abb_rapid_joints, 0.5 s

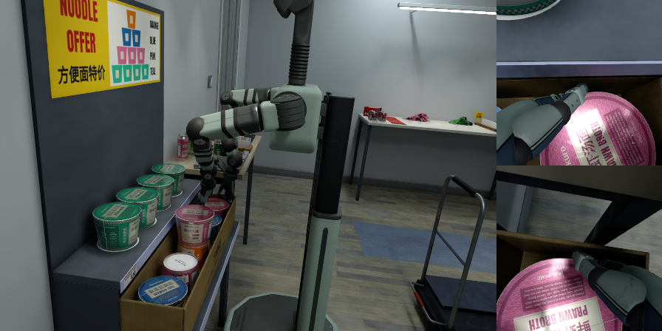R joints 87 23 32 116 31 38 121, 360 -161 141, 57 46 -69, -38 -60 -71, 28, tips 54 76 72, 27 110 91, 5 124 91, -18 109 94. L joints 76 0 52 84 25 11 35, 373 -130 153, -37 -74 -57, -62 -26 74, 30, tips 56 -75 72, 28 -115 87, 4 -120 95, -18 -111 92. Torso joints 791. Base. Camera 57 1338 773, 11 -95 -29, -99 -13 7
T_ROB_R: MoveAbsJ [86.9,22.9,31.9,116.0,31.3,37.8,121.2], vmax, fine, tool0;
T_ROB_R: g_MoveTo 28.0;
T_ROB_R: Set_thumb [54.3,76.3,72.0];
T_ROB_R: Set_index [27.4,109.7,91.5];
T_ROB_R: Set_middle [4.7,124.2,90.5];
T_ROB_R: Set_ring [-17.5,108.5,93.8];
T_ROB_L: MoveAbsJ [76.4,-0.1,52.4,83.5,24.6,11.3,35.1], vmax, fine, tool0;
T_ROB_L: g_MoveTo 29.6;
T_ROB_L: Set_thumb [55.9,-75.4,72.1];
T_ROB_L: Set_index [27.7,-115.4,87.0];
T_ROB_L: Set_middle [4.4,-119.8,94.7];
T_ROB_L: Set_ring [-18.0,-110.9,92.0];
Set_torso [790.8];
Set_base [0.0,0.0,0.0];

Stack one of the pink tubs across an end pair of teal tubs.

T_ROB_R: MoveAbsJ [88.8,23.2,32.5,118.1,32.6,37.8,122.5], vmax, fine, tool0;
T_ROB_R: g_MoveTo 18.7;
T_ROB_R: Set_thumb [51.3,78.6,70.4];
T_ROB_R: Set_index [26.4,106.9,93.5];
T_ROB_R: Set_middle [4.7,112.5,99.9];
T_ROB_R: Set_ring [-16.8,104.7,96.3];
T_ROB_L: MoveAbsJ [76.9,0.8,54.5,85.2,26.2,11.4,35.1], vmax, fine, tool0;
T_ROB_L: g_MoveTo 24.5;
T_ROB_L: Set_thumb [51.4,-77.8,70.4];
T_ROB_L: Set_index [28.1,-115.9,86.4];
T_ROB_L: Set_middle [4.5,-114.7,99.1];
T_ROB_L: Set_ring [-16.1,-105.0,95.7];
Set_base [0.0,0.1,0.0];
